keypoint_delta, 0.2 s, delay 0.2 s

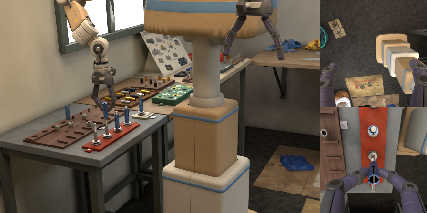R -228 519 1639, 2 100 0, 88 -1 -48, 12, tips 0 -15 145, 0 14 146. L 231 226 1147, 0 100 0, -84 0 54, 126, tips 0 75 146, 0 -74 147. Base. Camera 641, -1 30 95, 100 3 0

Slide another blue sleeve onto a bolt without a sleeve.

R500521501510500494489501505t500509497i500486494 L500500500500500500500500500 B500500500
